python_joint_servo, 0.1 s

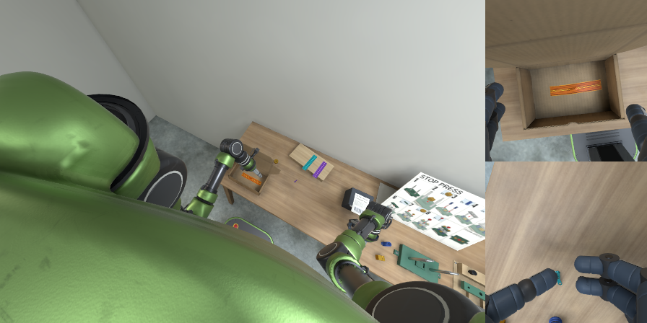R joints 29 10 67 -35 -98 -59, 397 -467 39, 0 0 -100, 85 53 0, 16, tips 0 -17 130, 12 16 131, -12 16 131. L joints 2 -15 118 39 -98 74, 415 164 192, 31 0 -95, -25 -96 -8, 126, tips 0 75 145, 12 -74 147, -12 -74 147. Torso joints 796. Base. Camera 87 29 981, 38 21 -90, 48 -88 0
right.servo_j([0.504, 0.181, 1.163, -0.605, -1.705, -1.031])
right.gripper.move(0.016)
right.move_thumb(0.000, -0.017, 0.130)
right.move_index(0.012, 0.016, 0.131)
right.move_middle(-0.012, 0.016, 0.131)
left.servo_j([0.042, -0.258, 2.068, 0.680, -1.709, 1.284])
left.gripper.move(0.126)
left.move_thumb(0.000, 0.075, 0.145)
left.move_index(0.012, -0.074, 0.147)
left.move_middle(-0.012, -0.074, 0.147)
torso.move(0.796)
base.move(0.000, 0.000, 0.000)

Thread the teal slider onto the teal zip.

right.servo_j([0.538, 0.243, 1.079, -0.562, -1.749, -0.926])
left.move_index(0.012, -0.074, 0.146)
left.move_middle(-0.012, -0.074, 0.146)
